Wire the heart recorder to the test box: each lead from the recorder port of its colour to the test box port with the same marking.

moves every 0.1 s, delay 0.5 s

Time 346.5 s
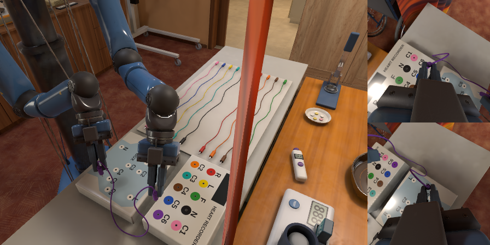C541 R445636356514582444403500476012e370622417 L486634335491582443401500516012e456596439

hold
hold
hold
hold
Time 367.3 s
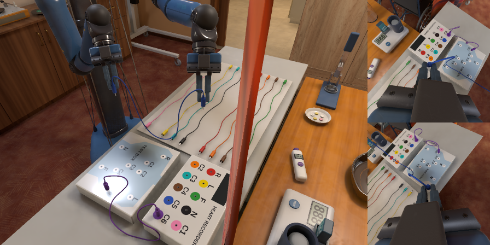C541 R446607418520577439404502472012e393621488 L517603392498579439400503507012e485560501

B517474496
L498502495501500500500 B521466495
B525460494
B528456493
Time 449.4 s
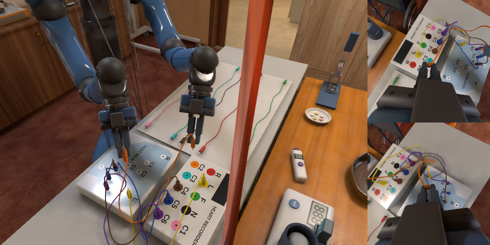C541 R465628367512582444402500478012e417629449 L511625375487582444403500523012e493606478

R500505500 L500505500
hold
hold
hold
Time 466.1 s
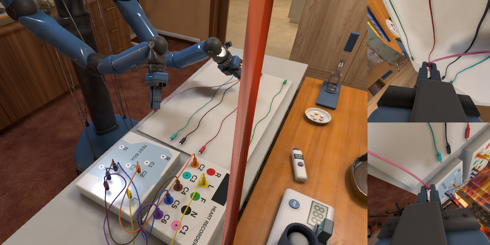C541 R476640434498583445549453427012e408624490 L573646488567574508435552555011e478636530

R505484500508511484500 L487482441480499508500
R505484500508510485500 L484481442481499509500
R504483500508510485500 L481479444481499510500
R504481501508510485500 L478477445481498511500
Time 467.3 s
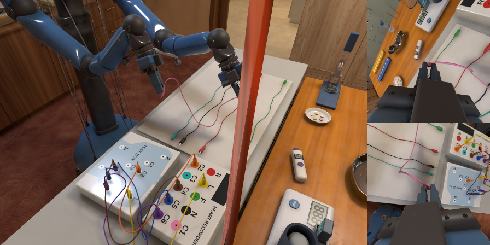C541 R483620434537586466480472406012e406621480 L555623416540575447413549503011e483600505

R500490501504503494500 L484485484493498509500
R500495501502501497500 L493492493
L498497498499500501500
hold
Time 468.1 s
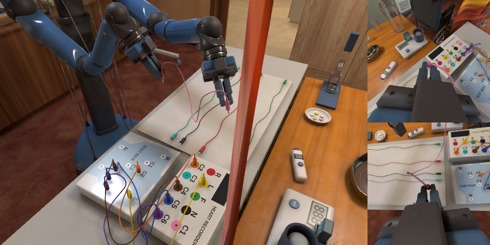C541 R484607435555580476460500408012e405619476 L534604391520566427402513485011e479583498

B500500499
B503500496
B507501492
B511502487
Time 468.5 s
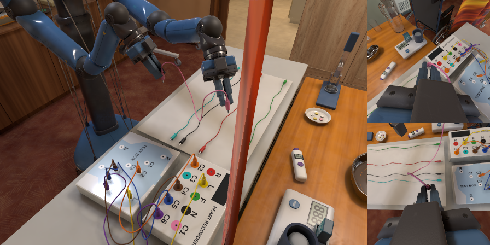C541 R484607435555580476460500408012e405619476 L534604390520566427402513485011e479583498

R501501498 B515502483
B519502479
B522503475
B524503471
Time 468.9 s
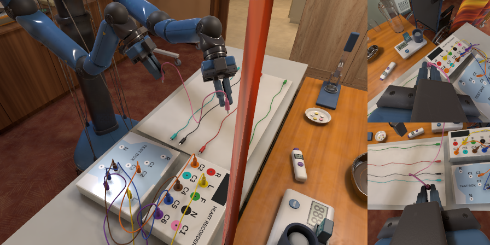C541 R483606434555580475459500409012e405619474 L533604388519566427402513486011e479583495

L500500500 B526503469
B527503468
B528503467
B529503466
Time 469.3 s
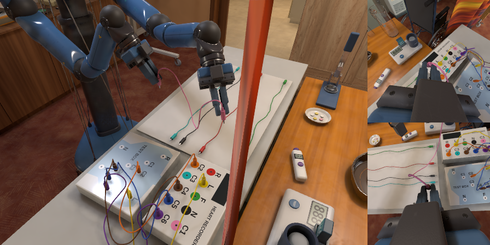C541 R480607422554580473454500411012e404619466 L528604374515566426401513491011e480583482

B530504465
B529504466
B527503468
B525502471
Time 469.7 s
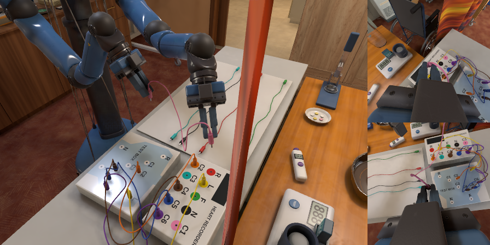C541 R473607401550580467445500417012e402619454 L515604348507566425401513502011e479583463

R499498502500501500500 B523503473
B520503476
R500499501 B517502480
B513501484
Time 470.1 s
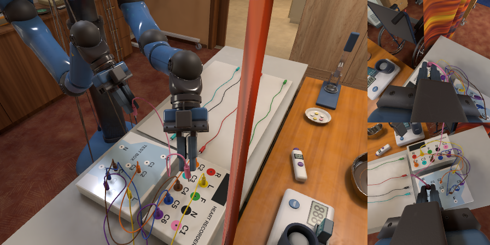C541 R465607383547580463437500422012e399619441 L502604326500566425401513512011e476583442

B509501488
B505501493
hold
hold
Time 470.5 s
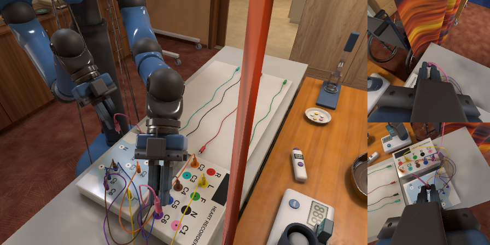C541 R456607368543580459431500428012e396619432 L489604309494566425403513519011e473583427

hold
hold
hold
hold
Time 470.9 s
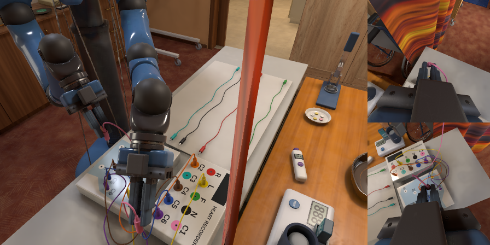C541 R452607363542580457429500430012e395619430 L483604303491566425403513522011e471583423

R501502500 L500501501
R503505501 L501505503501500500500
R508516500501500501500 L502517506504501501500
R513527500501499501500 L503528510506502501500
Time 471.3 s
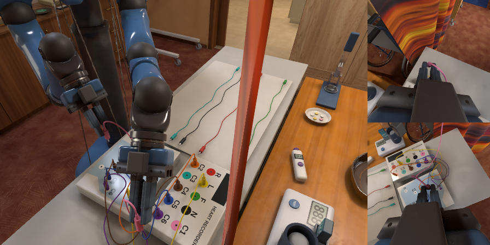C541 R453607363542580457429500430012e395619430 L484604303491566425403513522011e472583423

R519534504501499501500 L506534516508502502500
R522534510501499501500 L510535521509502502500
R521526518 L516526526509503502500
R520517526 L521516529508503502500
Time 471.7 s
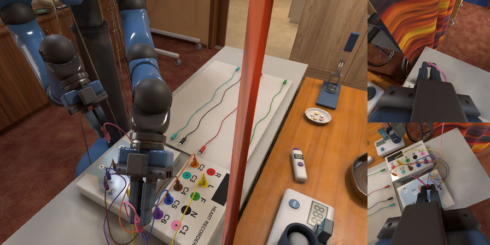C541 R454608363542580457429500430012e395620431 L484606304491567426403512523011e472584423

R518512530 L522511530507502502500
R516511529 L520511530506502502500
R512514521 L514514522505502501500
R507518513 L509518513
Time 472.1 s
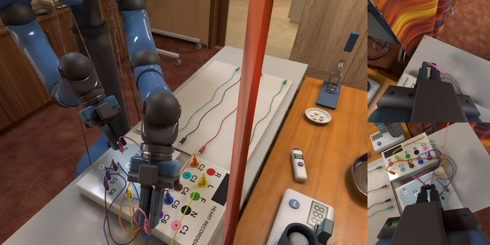C541 R462623366541582460430500429012e396626437 L487621311487575435404507527011e476593426

R503518506 L504518506502501500500
R500516502 L501516502
R499510500 L500509500
R500504500 L499505501
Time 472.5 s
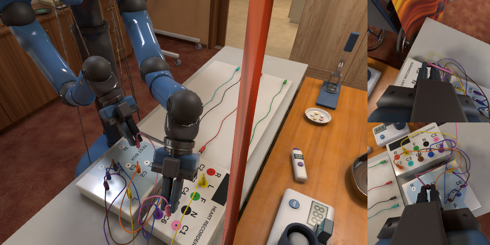C541 R470630379541581459429500429012e398631445 L497627325482581444405501531011e481601430

R500501500
hold
hold
hold
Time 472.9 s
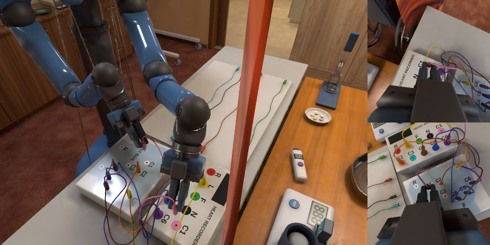C541 R471637380541582459430500429012e397634447 L498634326482582446405500532011e482604431

hold
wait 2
R500499501 L501499501
hold
hold
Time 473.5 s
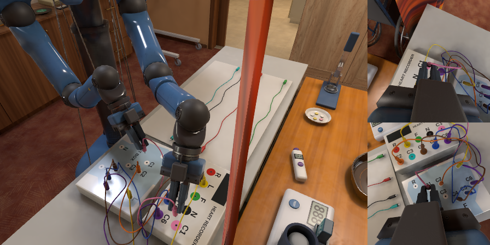C541 R471637380541582459430500429012e397634447 L498635326482582446405500532011e482604431

hold
R500502501500500501500 L499502500
R500506501 L500506500
R500512501 L500512500
R500517501 L500516500
R500518501 L500517500
R500517501 L500517500
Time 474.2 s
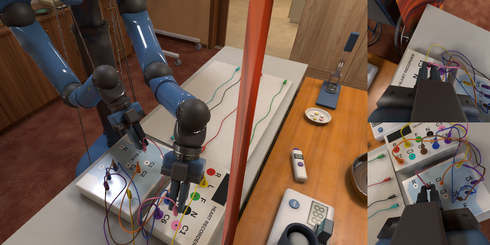C541 R471638381541582459430500429012e397634447 L498635327482582446405500532011e482604431

R500514501 L500514500
R500510500 L500511500
R499509500 L500509501
R499508500 L500508501
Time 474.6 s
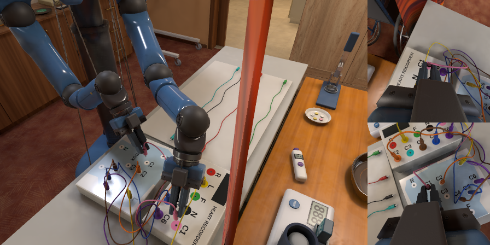C541 R471645381540582460430500429012e395637449 L498643326482582446405500532011e481606432

R500507501 L500507500500499500500
R500508501 L500506500
L500505500
hold
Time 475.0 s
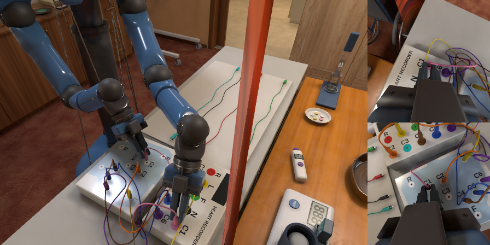C541 R471649381541581459430500429012e393638450 L498647326482582445405500532011e481608433

hold
R500509501 L500508500
R500513502 L500513500
R500515502 L500516500
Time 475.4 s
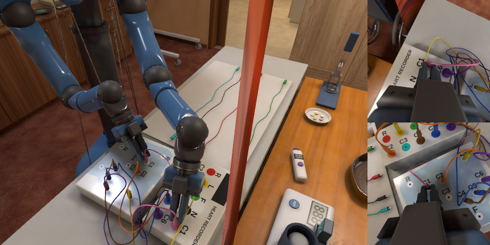C541 R471650381541581458429499429012e393639451 L498648326482581445405500531011e481609433

R500519502 L500520500
R501521501 L500522500
R501523501 L500520500
hold
R501522501
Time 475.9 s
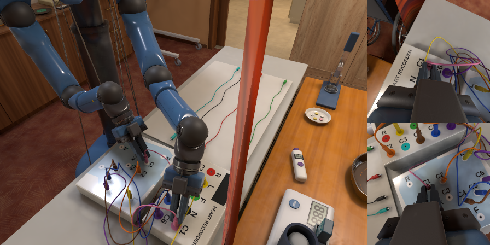C541 R471651381542579456429499429012e392640452 L498649327482580443405501531011e481609433

R501517501 L500515500
R501512501 L500510500
R501508501 L500506500
R501504501 L500502500
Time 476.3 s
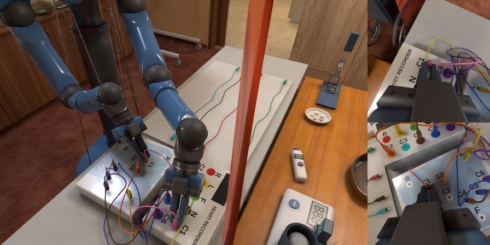C541 R471652381543579456429499430012e392641452 L498649326482580442405501531011e481610434

R501502501 L500500500
R500500501 L500499501
L500498501
hold
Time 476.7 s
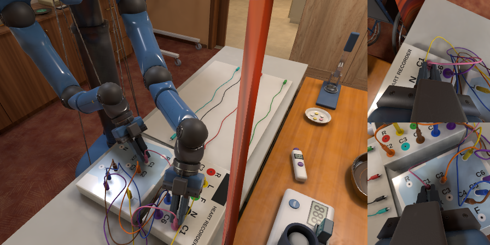C541 R471652381541581458429499429012e392640452 L498649326482581444405500531011e481610433

hold
R500500502501500501510
R500500502501500501506
hold
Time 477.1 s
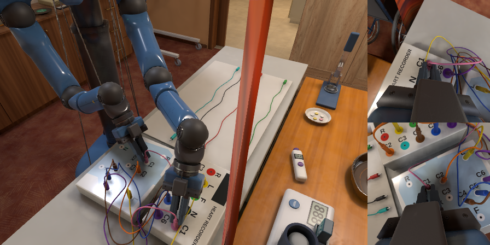C541 R471652381541582459429500429012e393639451 L498649326482582445405500531011e481609433

hold
R500498500
R500496500
R500496501500500499483
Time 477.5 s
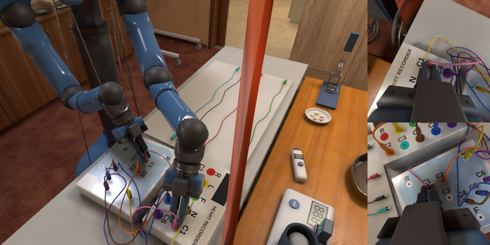C541 R471652381540582460429499429020e393639451 L498649326482582445405500531011e481609433

R500498501
hold
hold
R500501501
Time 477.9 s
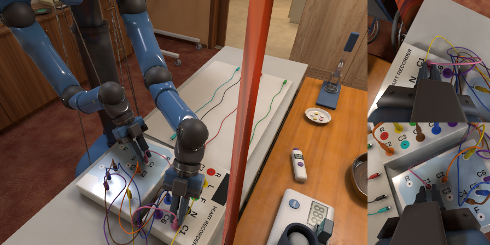C541 R471651381540582460429500429013e393639451 L498649326482582445405500531011e481609433

R500505501
R500510501
R500514501
R500517501
R500519502
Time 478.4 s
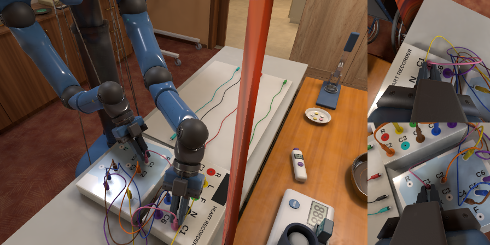C541 R471651381540582460429500429012e393639451 L498649326482582445405500531011e481609433

R500518502
R500516502
R500513502
R500509502
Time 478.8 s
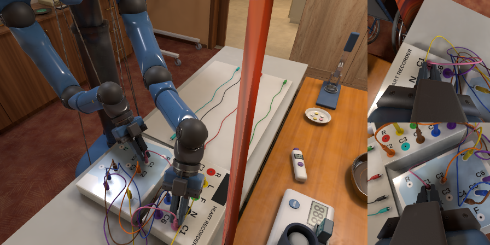C541 R471652381542580458429500429012e392640451 L498649326483582445405501531011e481609433

R500505502
R500501502
R500497502
R500495502
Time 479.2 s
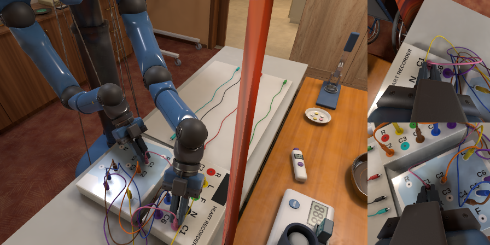C541 R471652381542580458429500429012e392640452 L498649326483582445405501531011e481609433

R500493502
hold
hold
R501493501499500499500
